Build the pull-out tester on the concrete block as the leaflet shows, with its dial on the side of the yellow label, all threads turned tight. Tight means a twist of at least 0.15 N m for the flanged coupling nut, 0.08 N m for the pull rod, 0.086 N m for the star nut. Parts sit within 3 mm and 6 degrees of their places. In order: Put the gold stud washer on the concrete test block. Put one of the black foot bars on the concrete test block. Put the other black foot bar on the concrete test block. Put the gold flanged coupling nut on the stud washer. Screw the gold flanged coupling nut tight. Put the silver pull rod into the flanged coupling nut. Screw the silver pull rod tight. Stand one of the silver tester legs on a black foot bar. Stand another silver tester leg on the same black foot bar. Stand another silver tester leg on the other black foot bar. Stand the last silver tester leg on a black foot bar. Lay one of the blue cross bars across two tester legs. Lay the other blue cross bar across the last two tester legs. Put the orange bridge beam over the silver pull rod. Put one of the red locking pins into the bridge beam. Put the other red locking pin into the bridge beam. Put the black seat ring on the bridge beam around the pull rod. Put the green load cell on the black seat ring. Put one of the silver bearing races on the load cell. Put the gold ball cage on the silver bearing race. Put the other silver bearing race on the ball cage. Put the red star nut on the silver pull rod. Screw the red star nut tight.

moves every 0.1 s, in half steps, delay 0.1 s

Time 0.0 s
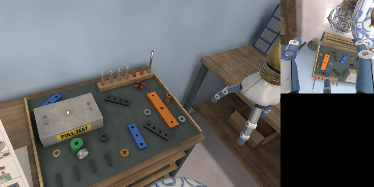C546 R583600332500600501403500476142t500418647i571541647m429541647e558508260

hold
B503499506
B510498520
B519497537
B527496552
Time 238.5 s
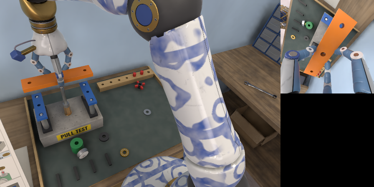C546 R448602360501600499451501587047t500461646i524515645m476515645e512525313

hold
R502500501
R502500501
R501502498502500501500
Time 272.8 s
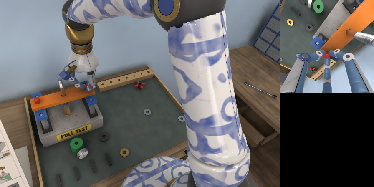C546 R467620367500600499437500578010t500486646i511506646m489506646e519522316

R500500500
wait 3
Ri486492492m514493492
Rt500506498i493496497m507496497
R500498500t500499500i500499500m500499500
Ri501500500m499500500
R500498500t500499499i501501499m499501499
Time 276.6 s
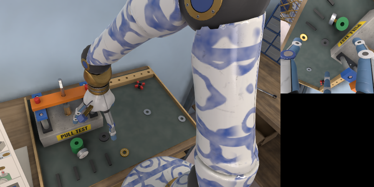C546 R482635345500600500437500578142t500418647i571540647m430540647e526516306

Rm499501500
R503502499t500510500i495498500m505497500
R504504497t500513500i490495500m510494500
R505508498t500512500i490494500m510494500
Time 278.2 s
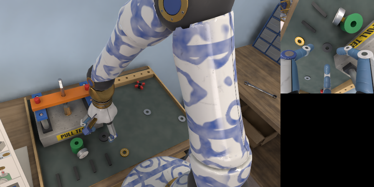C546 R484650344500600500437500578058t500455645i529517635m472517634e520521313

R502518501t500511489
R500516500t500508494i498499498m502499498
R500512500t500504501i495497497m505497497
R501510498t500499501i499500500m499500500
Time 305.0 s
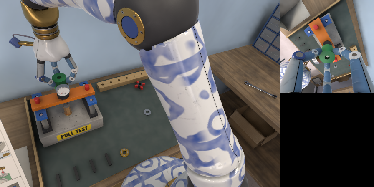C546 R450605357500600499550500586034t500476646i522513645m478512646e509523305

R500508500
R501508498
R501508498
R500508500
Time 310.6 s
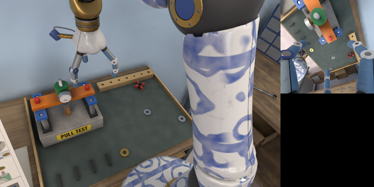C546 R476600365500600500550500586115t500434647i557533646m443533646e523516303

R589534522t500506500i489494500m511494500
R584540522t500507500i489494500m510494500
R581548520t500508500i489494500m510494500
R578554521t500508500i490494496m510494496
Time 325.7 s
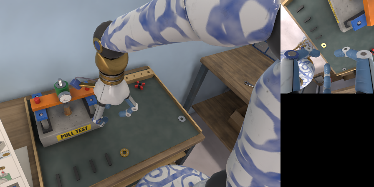C546 R495620334500600500551500586041t500471632i525514633m475514632e540511287

R538596482
R531596485
R525594489
R518582492
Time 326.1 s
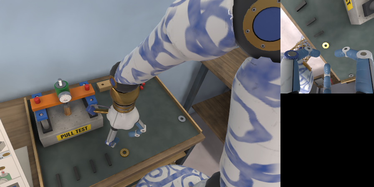C546 R502641331500600500551500586041t500471632i525514633m475514632e531514294

R513566493
R509548496
R504532497
R501514498
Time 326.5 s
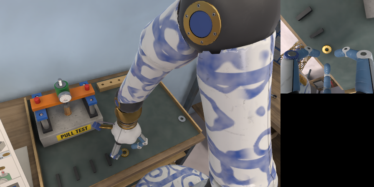C546 R505654330501600500551500586041t500471632i525514633m475514632e525519301

hold
hold
hold
R500522500
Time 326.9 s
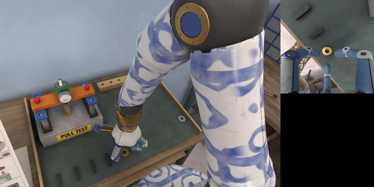C546 R505655330500600500551500586041t500471632i525514633m475514632e524519301

R500542500
R500542500
R500528500501498503500
R500514500
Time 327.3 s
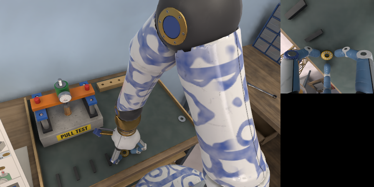C546 R505662330501600500551500586041t500471632i525514633m475514632e520523306

hold
hold
Rt500503500i498499500m502499500
Rt500505500i496498500m504498500
hold
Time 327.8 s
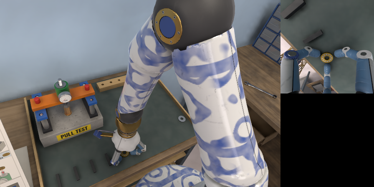C546 R505664330499600500551500586039t500473632i524514632m476514632e520524308

Rt500504500i496498500m504498500
Ri496498500m504498500
Rt500502500i496497500m504498500
Rt500503500i496497500m504498500
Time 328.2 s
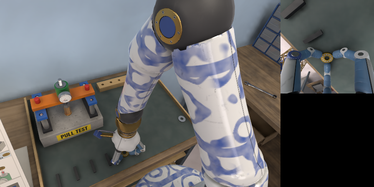C546 R505664330499600500551500586029t500478632i519512632m480512632e520524308

Rt500498500i496497500m499500500
Rt500500499i499499499m501499499
Rt500502499i497498498m504497498
Rt500503499m505497498
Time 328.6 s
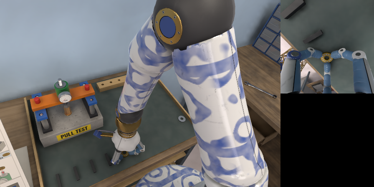C546 R505664330499600500551500586027t500477632i517510633m481511632e520524308

hold
R500502500
Ri497499498
Ri496498498
Rt500503499
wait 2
R500496500m505498498
R500488500
R497470501
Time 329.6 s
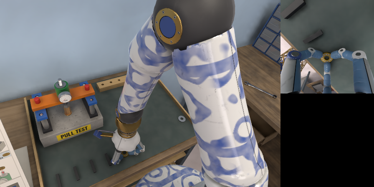C546 R505663330499600500551500586025t500478632i517509632m482510632e521523307

R494450503
R487428507
R480412512
R472404517
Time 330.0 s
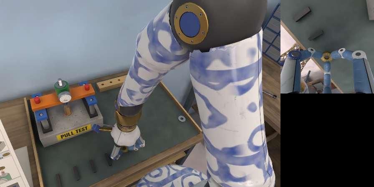C546 R503653330499600500551500586025t500478632i517509632m482511632e525518300

R467406518
R458408522
R451412526
R447418530
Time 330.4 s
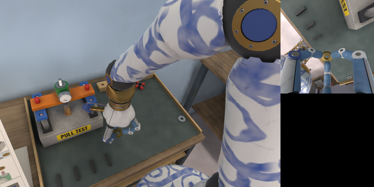C546 R495631334499600500550500586025t500478632i517509632m482511632e535512289

R440422533499500497500
R434428536
R428434538
R425442540
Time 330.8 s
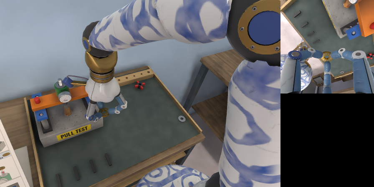C546 R482615341500600500551500586025t500478632i517509632m483511632e531514291

R419448542
R416456544
R415466546t500503498i495498498m504497497
R419478542
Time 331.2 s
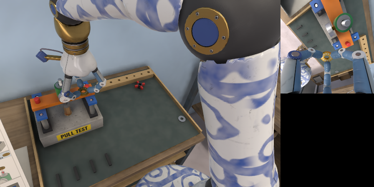C546 R465604350501600500550500586025t500478632i517509632m483511632e520520297

R426490539
R443500532
R460508523
R478506511
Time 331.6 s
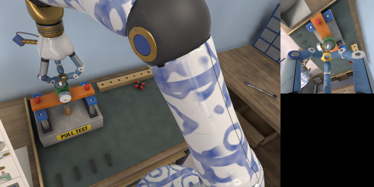C546 R452602357501600499550500586025t500478632i517509632m482510632e510529304

hold
hold
R500500500
hold
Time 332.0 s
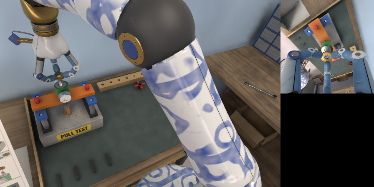C546 R450602358500600500550500586025t500478632i517509632m482510632e510529304

R498504499504502500500
R499508497506502501500
R499510497504500500500
R500510500
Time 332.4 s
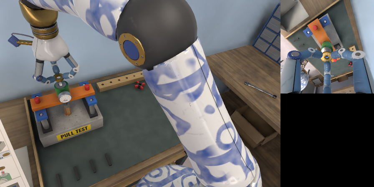C546 R449604358500600503551498586025t500478632i517509632m482510632e510529303

R500510500
R501510498
R500512500
R499512502
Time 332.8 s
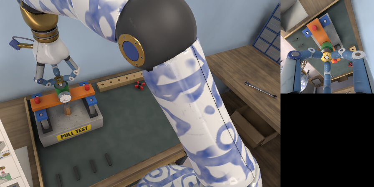C546 R449606358500600503551498586025t500478632i517510632m482511632e509529303

R500512500
R500512500
R500512500
R500512500
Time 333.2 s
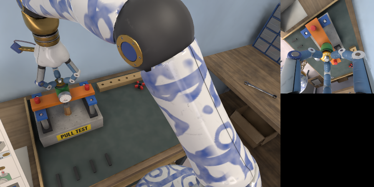C546 R449609358500600503551498586025t500478632i517510632m482511632e509529303

R500512500
R500510500
R500500500
hold
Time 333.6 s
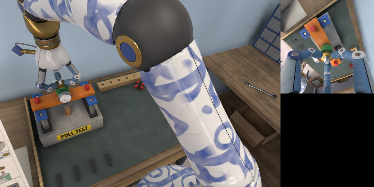C546 R449610358500600503551498586025t500478632i517510632m482511632e509529303

hold
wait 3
Rm504497499
R500498500t500502499i498499499m502498499
Rt500499500i501500500m500500499
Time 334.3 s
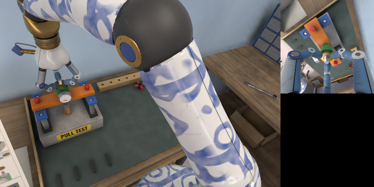C546 R449610358500600503551498586025t500478632i517510632m482511632e509529303

R500498500m499501500
R500496500t500498500i502501500m498501500
Rt500497500i503502500m497502500
R502496501t500494500i508505500m494503500
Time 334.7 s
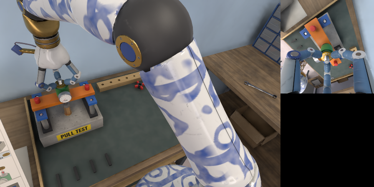C546 R449610358500600503551498586029t500476632i518510632m480512632e509529303

R502494501
R500488500t500497501m496502501
R503474499
R513460501500498500500
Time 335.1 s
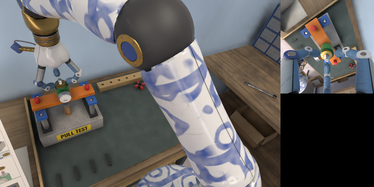C546 R449607358500600503551498586041t500471633i525514632m475514632e509529303

R541458505500488500500
R567464508500476500500
R580474508498468499500
R582484509498464499500
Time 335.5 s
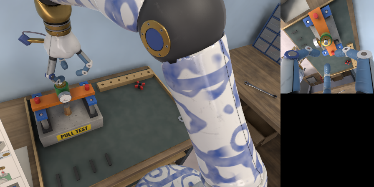C546 R459600359499600503540497591042t500471633i525515632m475514633e516524301

R582492509499462497500
R582496509499462497500
R582498509498464499500
R582502509498464499500
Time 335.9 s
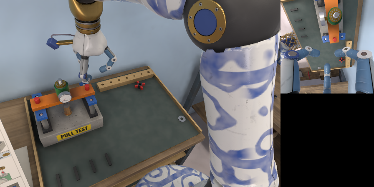C546 R479598361499600503510498599042t500471633i525515632m475514633e530516299

R582506509499464497500
R582508509499464497500
R584512510499462497500
R584514510498462499500
